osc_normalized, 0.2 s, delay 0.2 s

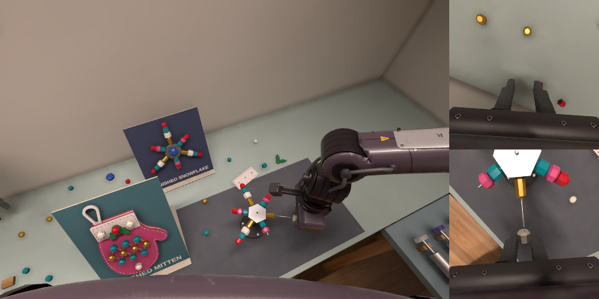R 327 -188 913, 0 0 -100, 100 -9 0, 19. L 344 692 860, 1 0 -100, -73 68 -1, 30. Base. Head 2 54. Camera 127 4 1508, 58 1 -81, 3 -100 0

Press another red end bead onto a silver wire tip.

[0.000, 0.000, 0.000, 0.000, 0.000, 0.000, 1.00, -0.008, 0.070, -0.030, -0.010, 0.001, 0.052, 0.45, 0.000, 0.000, 0.000, 0.000, 0.000]
